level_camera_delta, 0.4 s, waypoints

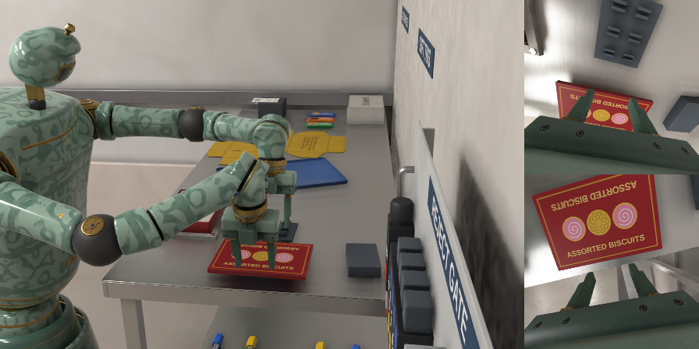R -32 583 1044, 4 98 18, 98 0 -20, 60. L 6 578 1222, -2 98 -17, 98 -1 -19, 60. Base. Camera 651, -1 35 94, 100 3 0

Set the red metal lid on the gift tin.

R496532502499500500500 L500532508 B500500500
